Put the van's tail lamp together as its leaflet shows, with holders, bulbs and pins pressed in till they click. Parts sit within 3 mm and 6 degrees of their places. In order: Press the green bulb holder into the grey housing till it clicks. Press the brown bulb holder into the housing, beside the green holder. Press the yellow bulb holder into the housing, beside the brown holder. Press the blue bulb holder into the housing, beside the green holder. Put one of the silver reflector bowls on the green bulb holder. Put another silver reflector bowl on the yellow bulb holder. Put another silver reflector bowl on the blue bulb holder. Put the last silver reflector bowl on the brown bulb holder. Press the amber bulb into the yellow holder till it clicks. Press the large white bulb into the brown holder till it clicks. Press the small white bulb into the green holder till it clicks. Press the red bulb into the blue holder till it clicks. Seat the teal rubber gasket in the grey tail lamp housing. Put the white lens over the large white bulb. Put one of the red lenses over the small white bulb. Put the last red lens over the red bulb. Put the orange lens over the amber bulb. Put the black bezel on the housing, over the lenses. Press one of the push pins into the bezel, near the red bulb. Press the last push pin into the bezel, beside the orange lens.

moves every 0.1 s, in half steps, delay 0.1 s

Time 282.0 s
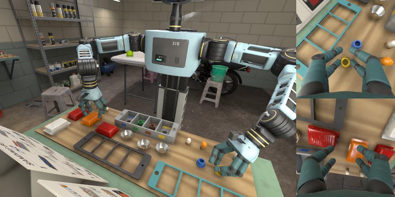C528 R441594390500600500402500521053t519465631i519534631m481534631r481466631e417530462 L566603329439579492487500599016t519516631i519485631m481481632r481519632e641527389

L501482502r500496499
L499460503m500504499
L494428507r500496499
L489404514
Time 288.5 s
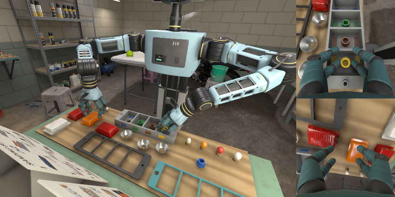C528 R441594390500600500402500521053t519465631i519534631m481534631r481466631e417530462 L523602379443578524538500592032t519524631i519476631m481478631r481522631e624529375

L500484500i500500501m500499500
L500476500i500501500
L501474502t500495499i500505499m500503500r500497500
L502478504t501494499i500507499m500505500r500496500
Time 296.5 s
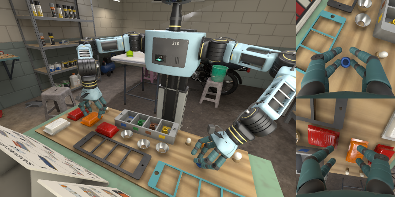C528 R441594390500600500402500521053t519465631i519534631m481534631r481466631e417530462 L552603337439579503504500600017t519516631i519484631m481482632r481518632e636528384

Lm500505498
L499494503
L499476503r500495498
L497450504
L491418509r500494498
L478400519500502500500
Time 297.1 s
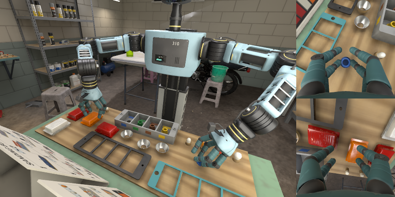C528 R441594390500600500402500521053t519465631i519534631m481534631r481466631e417530462 L551601337438579503504500600017t519517631i519484631m481482631r481518631e636527384

L452416543500506500500m500506498r500494498
L424448565500512500500r500493498e484484481
L404478581500514500500e467490467
L395492587500516500500e456490459
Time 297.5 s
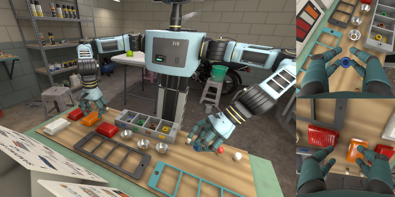C528 R441594390500600500402500521053t519465631i519534631m481534631r481466631e417530462 L545587342439579504507500600017t519517631i519484631m481482631r481518631e637524385

L393498591501516502500e447494454
L393500593501516502500r500493498e437492452
L393500593501514502500r500492498
L393500593501514502500m500507498
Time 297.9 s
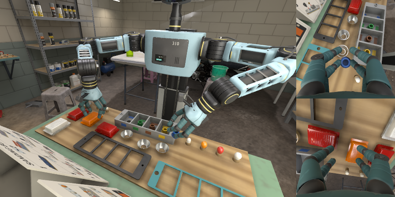C528 R441594390500600500402500521053t519465631i519534631m481534631r481466631e417530462 L527586357440579510516500599017t519517631i519484631m481482631r481518631e629523378

L393500593501514502500
L393500591501514502500e396490454
L393500591500514500500r500492498
L393500591500516500500
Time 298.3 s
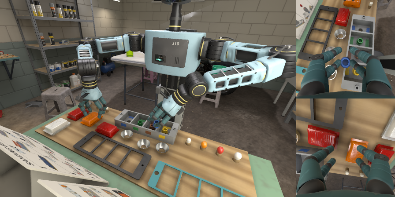C528 R441594390500600500402500521053t519465631i519534631m481534631r481466631e417530462 L509586372440579515524500597017t519517631i519484631m481482631r481518631e615521370

L393500593501516502500m500508498
L395500592501514502500r500491497
L403502586499514503500
L415506573499512503500e398504500
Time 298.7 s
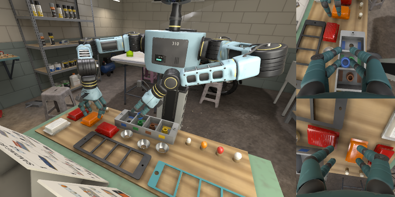C528 R441594390500600500402500521053t519465631i519534631m481534631r481466631e417530462 L491587387442579520533499595017t519517631i519484631m481482631r481518632e595520365

L441512552
L464518532m500509498
L485514514m500509497
hold
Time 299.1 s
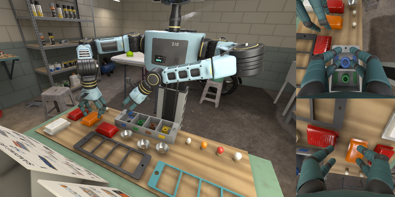C528 R440594390500600500402500521053t519465631i519534631m481534631r481466631e417531462 L479589397443579523538500593017t519517631i519484631m481482632r481517631e580521365

hold
Lm500509497r500491496
hold
Lm500510497r500490496
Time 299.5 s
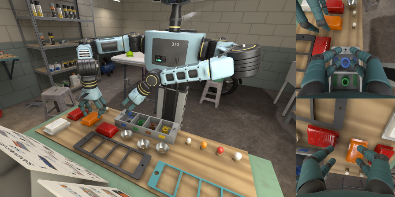C528 R441594390500600500402500521053t519465631i519534631m481534631r481466631e417531462 L478590397443579523537500593017t519517631i519484631m481482632r481517631e579522365

L504500503
hold
hold
Lm500510496
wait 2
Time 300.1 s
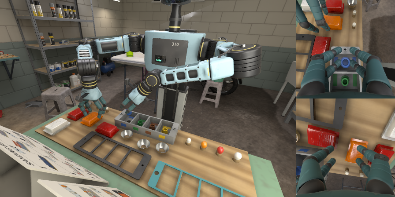C528 R440594390500600500402500521053t519465631i519534631m481534631r481466631e417531462 L478590397443579523537500593017t519517631i519484631m481482632r481517631e579522365

L504500500
Lm500511496r500489497
hold
L503498501
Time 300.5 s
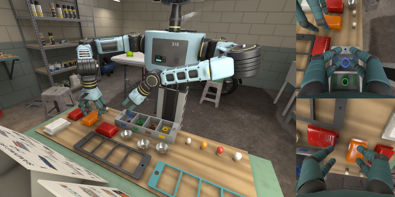C528 R440594390500600500402500521053t519465631i519534631m481534631r481466631e417531462 L478590397443579523537500593017t519517631i519484631m481483631r481517631e580522365

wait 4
Lr500488496
hold
hold
L503518501500502500500
L501536502m500511497
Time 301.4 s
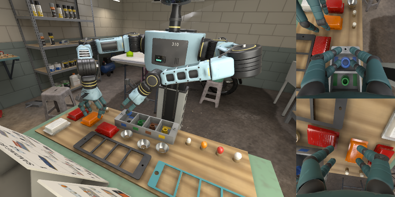C528 R440594390500600500402500521053t519465631i519534631m481534631r481466631e417531462 L478590397443579523537500593017t519517631i519484631m481483631r481517631e580522365

L501552502
L500554500
L503546501m500512496r500488495
L503534501
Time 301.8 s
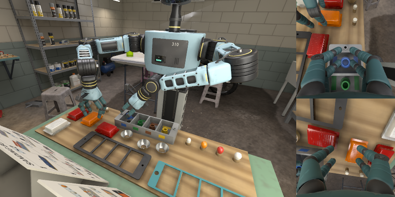C528 R440594390500600500402500521053t519465631i519534631m481534631r481466631e417531462 L478597397443579524538500592017t519517631i519484631m481483631r481517631e578526365

L503518501
L503508501r500488495
hold
Lm500513496
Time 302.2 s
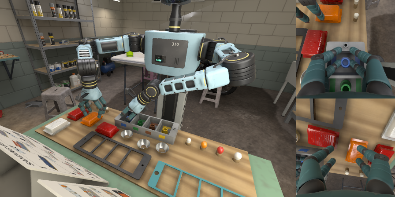C528 R441594390500600500402500521053t519465631i519534631m481534631r481466631e417531462 L478601397443579524538500592017t519517631i519484631m481483631r481517631e578528365

Lr500488496
hold
Lm500513495
L504504503r500487496
Lt500507500i500493500m500506496r500494497
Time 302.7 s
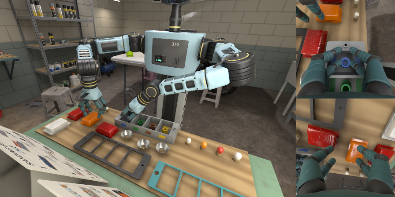C528 R441594390500600500402500521053t519465631i519534631m481534631r481466631e417531462 L478601397443579523538500592017t519517631i519484631m481483631r481517631e578528365

Lm500505496r500495497
L501504502m500504497r500496498
Lt500503500m500503498r500497499
Lr500498499
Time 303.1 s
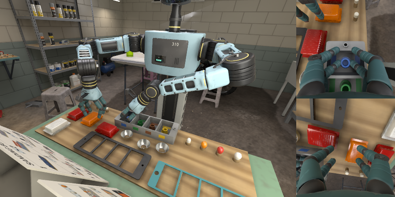C528 R440594390500600500402500521053t519465631i519534631m481534631r481466631e417531462 L478602397443579524538500592027t519522631i519478631m481482630r481518630e578529365

Lm500502499r500499499
Lt500502501i500498501m500501500r500500499
Lm500501500r500501500
Lt500502501m500499501r500501501
Li500497501m500499501r500502501
Lm500498501r500503501
Lm500497501r500503501
L503500501t499503501i500496501
L503492501
L501482502t499503500
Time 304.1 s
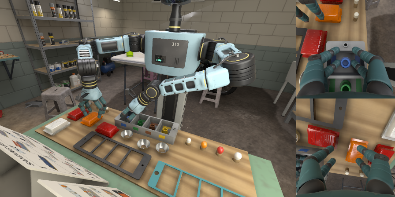C528 R441594390500600500402500521053t519465631i519534631m481534631r481466631e417531462 L478602397443578524538500592029t519523631i519478631m481478631r481522631e578529365

L501474502i500499500m500499500
L502474504t500494499i500506499m500505500r500495500
L504480503t501494500
L504486500t501495500i500506500m500505500r500495500
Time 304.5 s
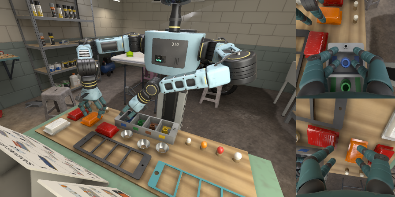C528 R440594390500600500402500521053t519465631i519534631m481534631r481466631e417531462 L478599397443579524538500592032t518524631i519476631m481478631r481522631e578527365

Lt500495500i500505500m500505500r500495500
Lt500495500i500505500m500505500r500495500
L503496501t500495500i500505500m500505500r500495500
Lt500495500i500505500m500505500r500495500
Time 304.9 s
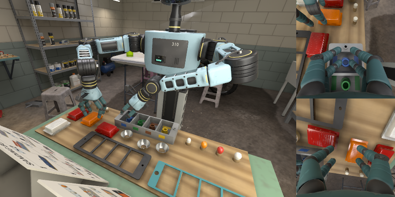C528 R440594390500600500402500521053t519465631i519534631m481534631r481466631e417531462 L478597397443579523538500592018t519517631i519483631m481485631r481515631e579526365

Lt500495500i500505500m500504500r500496500
Lt500498499i500503499m500503499r500497499
L502500504t500495498i500508497m500508497r500492497
L502502504t500498499i500503499m500503499r500497499
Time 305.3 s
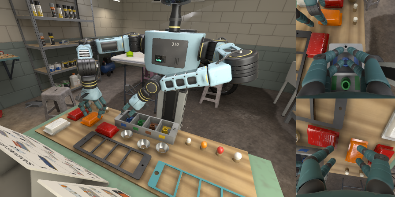C528 R440594390500600500402500521053t519465631i519534631m481534631r481466631e417531462 L478597397443579523538500592007t519511631i519488631m481490631r481511631e579526365

Lt500496499i500506498m500506498r500494498
L503504501t500494498i500508496m500509496r500491496
L503508501t500494498i500509496r500490496
L503512501t500502502i500496503m500496502r500503502
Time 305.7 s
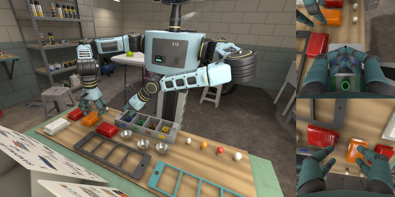C528 R440594390500600500402500521053t519465631i519534631m481534631r481466631e417531462 L478597397443579524538500592000t519507629i519494629m481494629r481506630e579526365

L503514501t500503502i500496503
L501514502
L501518502r500504501
L501520502i500499500m500496502r500505502
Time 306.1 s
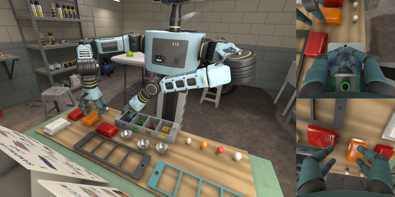C528 R441594390500600500402500521053t519465631i519534631m481534631r481466631e417531462 L478598397443579523538500592002t519509631i519491631m481493630r481506630e579527365

L503520501m500495502r500506502
L503518501m500494502
Lm500493503r500507503
hold
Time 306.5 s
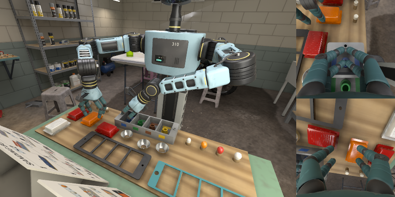C528 R441594390500600500402500521053t519465631i519534631m481534631r481466631e417531462 L478600397443579523538500592003t519510631i519490631m481494630r481507630e578528365

Lm500492503r500508503
Lm500491504r500509504
L503506501r500510504e494494501
L503500501m500490504e494492501
L503488501t500512500i500488500m500476503r500524503e500492500
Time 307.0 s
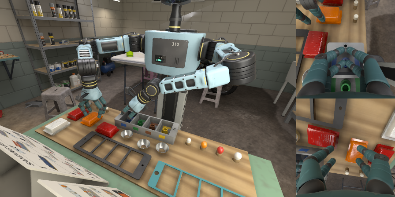C528 R441594390500600500402500521053t519465631i519534631m481534631r481466631e417531462 L478600397443579523538500592003t519510631i519490631m481494630r481507630e578528365

L503474501t500523500i500476500m500460500r500540500e506490499
L509458496501494497500t500522500i500477500m500460498r500542497e512476497
L520444486502486495500m500486498r500514498
L534448473506472488500m500502499r500497499
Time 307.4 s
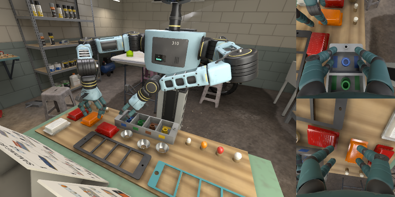C528 R440594390500600500402500521053t519465631i519534631m481534631r481466631e417530462 L479595396443579523537500593046t519531632i519470632m481458631r481543631e578525365

L544462462510458484500m500508501r500490501
L553480453512446479500
L559492448513440476500
L562498444512438474500m500502500
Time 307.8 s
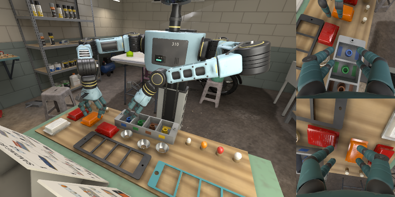C528 R440594390500600500402500521053t519465631i519534631m481534631r481466631e417531462 L486590390447583514513492599053t519534631i519465631m481464631r481536631e585519365

L562500444512438474500
R510494498 L561500442512438474500
R523486492 L561500442512438474500
R548482479 L563502441512438474500e521480503
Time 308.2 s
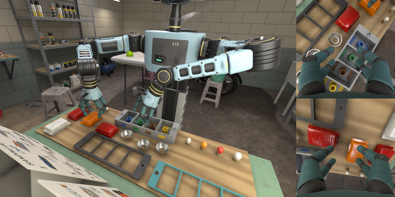C528 R441594389500600500402500521053t519465631i519534631m481534631r481466631e417531462 L496590380456590503476485596053t519534631i519465631m481465631r481535631e591516365

R577486466 L562502440512438474500
R600490455 L562502440512438474500
R615494448 L562502440512438474500
R618496446 L563500441512438474500
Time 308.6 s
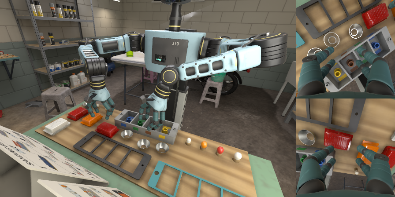C528 R454592383500600500402500521053t519465631i519534631m481534631r481466631e420530454 L506590369470595496442484580053t519534631i519465631m481465631r481535631e595513366

R620496445 L561500442512436474500
R614498450 L561500442512436474500
R601500456 L558500441512438474500
R578506468 L556502445512440474500
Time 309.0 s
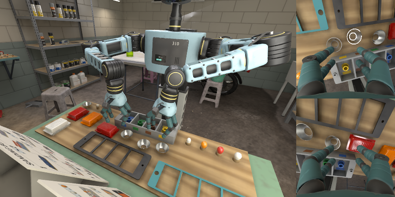C528 R473591374500600501402499521053t519465631i519534631m481534631r481466631e430532439 L517591359485599496415490552053t519534631i519465631m481465631r481535631e597512366

R550514480 L549504450511444477500
R525516492 L539510461508456480500
R508512498 L526516476505472487500e493502499
L515518489e493502499
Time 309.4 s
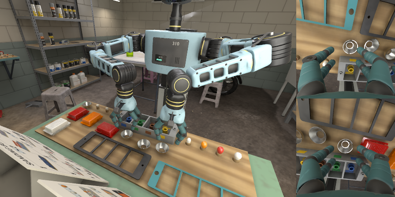C528 R481593370500600500402500521053t519465631i519534631m481534631r481466631e437533433 L525592351498600500403498524053t519534631i519465631m481465631r481535631e597512366

L507512497
hold
hold
hold
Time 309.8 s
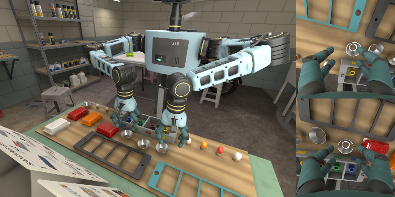C528 R481594370500600500402500521053t519465631i519534631m481534631r481466631e437533433 L526594350500600500402500521053t519534631i519465631m481465631r481535631e597513366

hold
hold
hold
L497498504
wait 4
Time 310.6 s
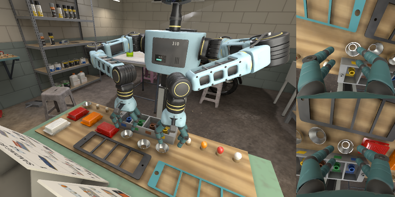C528 R481594370500600500402500521053t519465631i519534631m481534631r481466631e437533433 L526594350500600500402500521053t519534631i519465631m481465631r481535631e596513366

R501516502
R501536502
R499556503
R499564503
R500556504
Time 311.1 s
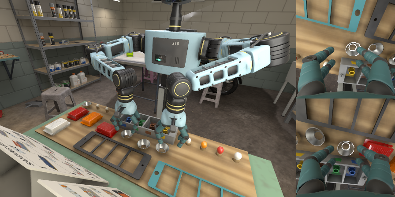C528 R482599370500600500402500521053t519465631i519534631m481534631r481466631e438535432 L526594350500600500402500521053t519534631i519465631m481465631r481535631e596513366

R500542504
R500524504
hold
hold
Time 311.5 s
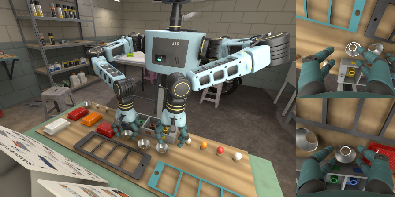C528 R481607370500600500402500521053t519465631i519534631m481534631r481466631e439539433 L526594350500600500402500521053t519534631i519465631m481465631r481535631e596513366

Rt500505500i500495500m500495500r500505500
hold
Rt500505500i500495500m500495500r500505500
Rt500505500i500495500m500494500r500505500
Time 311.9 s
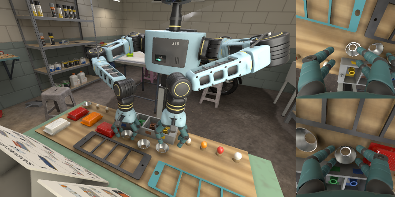C528 R481607370500600500402500521047t519469631i519531631m481531631r481469631e439539433 L526594350500600500402500521053t519534631i519465631m481465631r481535631e596513366

Rt500505500i500495500r500505500
Rt500502499i500497499m500497499r500503499
Rt500502499i500497499m500497499r500503499
hold
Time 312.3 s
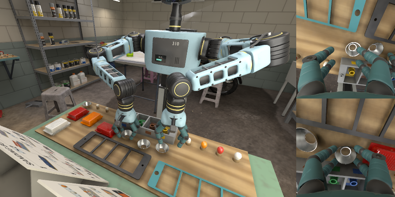C528 R481607370500600500402500521038t519473631i519527631m481527631r481473631e439539433 L526594350500600500402500521053t519534631i519465631m481465631r481535631e596513366

Rt500501500i500498500
hold
hold
R501476502r500501500
R501450502
